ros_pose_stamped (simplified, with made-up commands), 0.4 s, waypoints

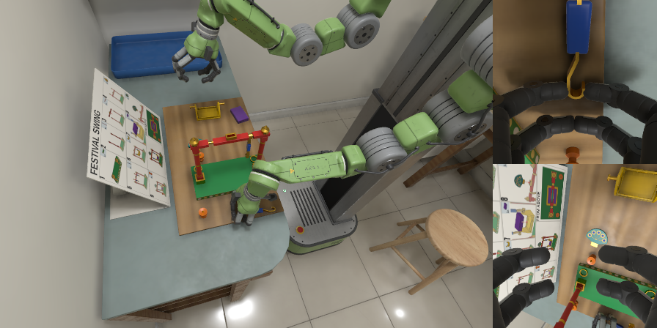R 610 -208 289, 34 0 -94, -93 -17 -34, 43, tips 18 -29 131, 18 29 130, -18 29 130, -18 -29 131. L 543 153 13, 25 -4 -97, 15 99 0, 11, tips 18 14 130, 18 -13 130, -18 -6 130, -18 6 130. Base. Camera 658 455 813, -21 -51 -84, -96 26 8
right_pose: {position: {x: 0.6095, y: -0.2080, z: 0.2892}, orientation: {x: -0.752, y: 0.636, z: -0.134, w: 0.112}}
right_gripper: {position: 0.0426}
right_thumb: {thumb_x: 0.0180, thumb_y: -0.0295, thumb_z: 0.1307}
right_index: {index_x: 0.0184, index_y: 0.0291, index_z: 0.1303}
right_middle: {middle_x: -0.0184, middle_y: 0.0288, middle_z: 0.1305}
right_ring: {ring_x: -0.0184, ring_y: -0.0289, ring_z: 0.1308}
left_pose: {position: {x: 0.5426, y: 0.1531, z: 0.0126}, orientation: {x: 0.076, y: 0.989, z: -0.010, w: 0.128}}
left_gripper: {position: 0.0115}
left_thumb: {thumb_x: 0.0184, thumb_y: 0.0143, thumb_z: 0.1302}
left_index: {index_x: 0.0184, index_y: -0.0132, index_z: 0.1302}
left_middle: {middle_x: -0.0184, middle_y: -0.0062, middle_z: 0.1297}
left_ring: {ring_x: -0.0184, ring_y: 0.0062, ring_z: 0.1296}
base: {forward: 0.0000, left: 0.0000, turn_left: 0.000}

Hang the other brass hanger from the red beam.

right_gripper: {position: 0.0430}
right_thumb: {thumb_x: 0.0180, thumb_y: -0.0296, thumb_z: 0.1305}
right_index: {index_x: 0.0184, index_y: 0.0297, index_z: 0.1308}
right_middle: {middle_x: -0.0184, middle_y: 0.0292, middle_z: 0.1310}
right_ring: {ring_x: -0.0184, ring_y: -0.0287, ring_z: 0.1309}
left_pose: {position: {x: 0.5314, y: 0.1543, z: 0.0469}, orientation: {x: 0.080, y: 0.995, z: -0.005, w: 0.063}}
left_gripper: {position: 0.0000}
left_thumb: {thumb_x: 0.0184, thumb_y: 0.0123, thumb_z: 0.1293}
left_index: {index_x: 0.0184, index_y: -0.0092, index_z: 0.1283}
left_middle: {middle_x: -0.0184, middle_y: -0.0042, middle_z: 0.1287}
left_ring: {ring_x: -0.0184, ring_y: 0.0042, ring_z: 0.1286}
base: {forward: 0.0000, left: -0.0001, turn_left: 0.000}
